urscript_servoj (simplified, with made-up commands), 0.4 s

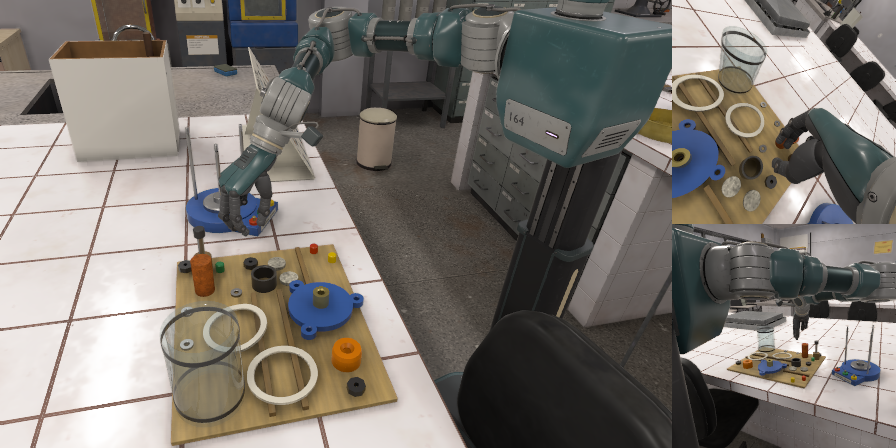R joints 79 62 -92 111 56 -53 51, 545 -187 161, -5 6 -100, 98 18 -4, 22, tips 15 28 124, 23 65 126, 6 65 125, -10 40 66, -21 39 60. Torso joints 810. Base. Camera 785 511 644, -43 -72 -55, -87 49 4
servoj([1.3711, 1.0823, -1.6047, 1.9380, 0.9837, -0.9298, 0.8853])
rq_move(197)
set_thumb([0.015, 0.028, 0.124])
set_index([0.023, 0.065, 0.126])
set_middle([0.006, 0.065, 0.125])
set_ring([-0.010, 0.040, 0.066])
set_little([-0.021, 0.039, 0.060])
set_torso([0.810])
set_base([0.000, 0.000, 0.0000])

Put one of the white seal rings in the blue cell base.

servoj([1.3375, 1.0109, -1.6325, 1.7612, 1.2371, -0.7292, 0.4040])
rq_move(195)
